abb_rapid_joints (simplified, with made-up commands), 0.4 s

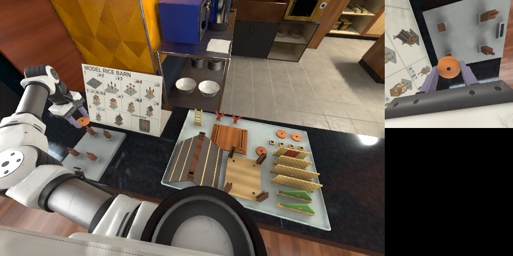R joints -84 92 90 56 89 91 123, 610 560 140, 0 0 -100, -100 7 0, 49. Torso joints 663. Base. Head 8 52. Camera 244 11 648, 61 9 -79, 14 -99 0
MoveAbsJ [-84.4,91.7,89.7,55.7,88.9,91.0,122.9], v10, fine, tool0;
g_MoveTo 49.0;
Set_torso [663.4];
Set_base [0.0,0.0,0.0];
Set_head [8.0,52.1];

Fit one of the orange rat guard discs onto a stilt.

MoveAbsJ [-83.6,90.4,90.6,53.8,89.8,89.5,124.1], v50, fine, tool0;
g_MoveTo 44.1;
Set_base [-0.1,0.2,0.0];
